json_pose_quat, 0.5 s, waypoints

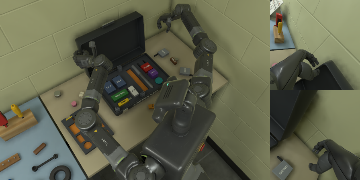R 487 -706 150, 0 0 -100, 99 -10 0, 41, tips 15 19 125, 24 75 126, 6 75 125, -10 40 66, -22 39 59. L 684 -160 275, 67 -62 -40, -62 -77 17, 13, tips 15 -33 125, 24 -62 126, 6 -62 125, -10 -43 56, -22 -41 51. Base. Camera -101 427 1268, 33 -46 -82, -81 -59 0
{"right": {"position": [0.487, -0.706, 0.150], "rotation": [0.001, -0.743, -0.669, 0.000], "gripper": 0.041, "thumb": [0.015, 0.019, 0.125], "index": [0.024, 0.075, 0.126], "middle": [0.006, 0.075, 0.125], "ring": [-0.010, 0.040, 0.066], "little": [-0.022, 0.039, 0.059]}, "left": {"position": [0.684, -0.160, 0.275], "rotation": [0.246, 0.803, -0.234, 0.490], "gripper": 0.013, "thumb": [0.015, -0.033, 0.125], "index": [0.024, -0.062, 0.126], "middle": [0.006, -0.062, 0.125], "ring": [-0.010, -0.043, 0.056], "little": [-0.022, -0.041, 0.051]}, "base": [0.000, 0.000, 0.000]}

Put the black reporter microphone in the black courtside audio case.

{"right": {"position": [0.487, -0.706, 0.151], "little": [-0.021, 0.040, 0.059]}, "left": {"position": [0.666, -0.142, 0.285], "rotation": [0.245, 0.803, -0.235, 0.490], "gripper": 0.035, "thumb": [0.015, -0.021, 0.124], "index": [0.023, -0.071, 0.125], "middle": [0.006, -0.071, 0.125], "ring": [-0.010, -0.040, 0.065], "little": [-0.021, -0.040, 0.059]}}
